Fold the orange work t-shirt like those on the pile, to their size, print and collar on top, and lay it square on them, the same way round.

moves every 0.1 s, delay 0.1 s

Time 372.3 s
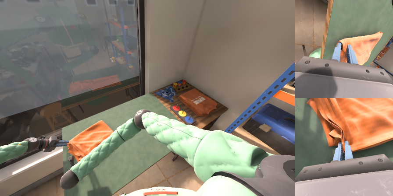C543 R392717308479578559575474561007e504627338 L343714340548579539561438550018e315581229 E488543

L495484492500500501500
L496483492496500505500
L498484493492500510517
L500485494489500513500e498483511
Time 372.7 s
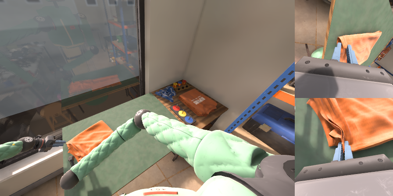C543 R393717309479578560575474561007e504627338 L341708338544582536564443552018e314576225 E488543

L502487494489500514535e499487515
L504489495489500513500
L506491495490500512511
L506493496492500510500
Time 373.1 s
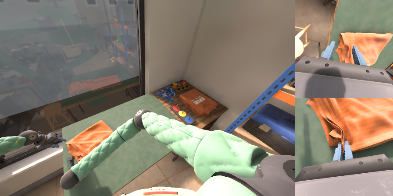C543 R392717308479578559575474561007e503628338 L341704335528593522572464559063e313569227 E488543

L505494498494500508500
hold
hold
L501499498
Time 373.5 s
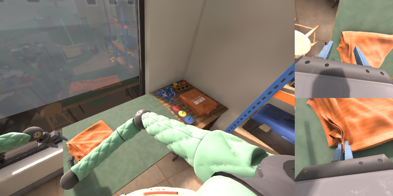C543 R392717308479578559575474561007e503628338 L342703335519597516575475561064e313568230 E488543

hold
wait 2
L504500501499499501504
L507502503498498502500
L509504505498497502500
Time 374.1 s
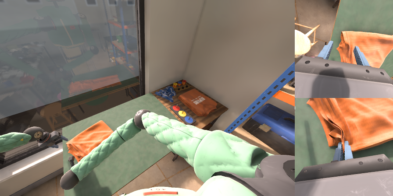C543 R392717309479578559575474561007e503628338 L343703335518597515575476562064e313568230 E488543

L509506505498496502500
L508509504498496503500
L507510504497495503500
L507512503497495503500
